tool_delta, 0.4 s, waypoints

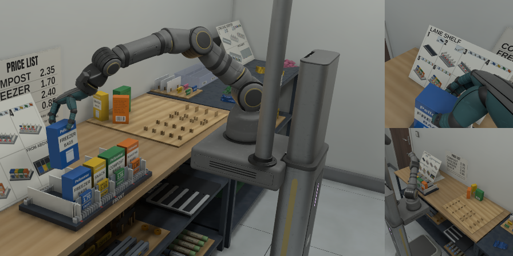R -332 489 1217, -8 88 -47, -91 13 39, 34, tips 13 14 104, 18 61 105, 4 61 105. Base. Camera 757, 2 36 93, 100 -6 0

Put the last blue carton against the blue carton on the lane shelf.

R477519544504501507485t503524494i499486496m500491497 B500500500
